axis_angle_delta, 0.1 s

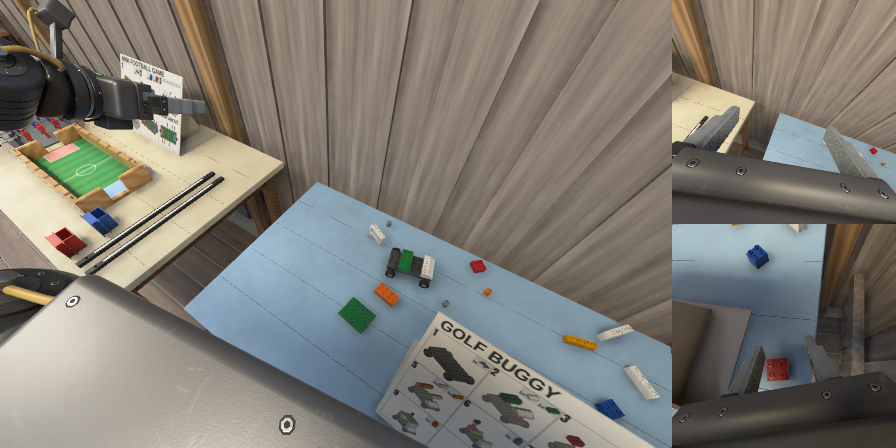R 206 -546 59, 62 10 -77, 16 -99 0, 51. L 425 474 492, 88 -3 -48, -3 -100 2, 110. Base. Camera 119 31 718, 58 25 -77, 40 -92 0

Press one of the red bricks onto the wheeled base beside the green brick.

right position: -2.5 1.2 -0.2; rotation: -0.05 -0.13 -0.99 5.1
left position: 0.0 0.0 0.0
base: 0.0 0.0 0.0
